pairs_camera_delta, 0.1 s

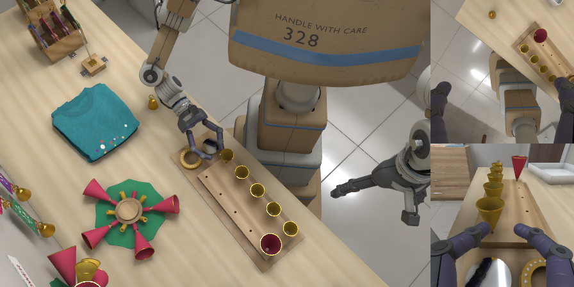R -2 24 1173, 58 81 -9, -80 54 -27, 28, tips 0 -23 146, 0 22 147. L 302 99 740, -2 43 90, -100 -9 2, 126, tips 0 75 146, 0 -74 147. Base. Camera 1130, 2 -43 -90

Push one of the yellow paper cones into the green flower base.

R: position x=+11 y=-5 z=+8 rotation rx=-0.4 ry=-0.5 rz=-0.3 index index_x=+0 index_y=+1 index_z=+0 | L: position x=+0 y=+0 z=+0 rotation rx=-0.1 ry=-0.1 rz=+0.0 | base forward=+0 left=+0 turn_left=+0.0
